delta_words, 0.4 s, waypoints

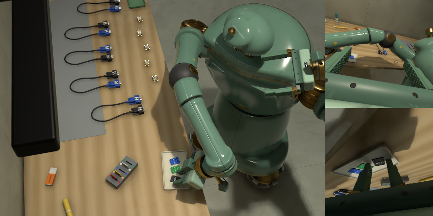R 48 1217 616, -55 82 17, -30 0 -95, 31. L 293 912 783, -95 29 7, 3 -12 99, 110. Camera 1241, 0 81 59, 100 0 0

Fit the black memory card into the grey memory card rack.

R down 6 tipaway 0 L right 0
